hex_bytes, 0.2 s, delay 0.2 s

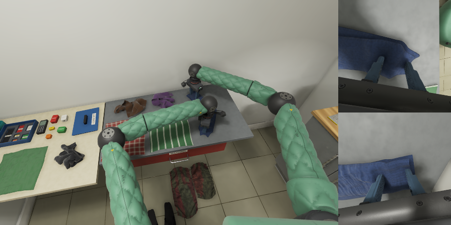R 114 864 904, -1 100 0, -60 -1 80, 47. L 154 864 613, 0 100 0, -32 0 -95, 47. Base. Camera 1645, -6 75 65, 100 7 0

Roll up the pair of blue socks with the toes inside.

7FD7F973480080080091D80E802744800800800926800800800
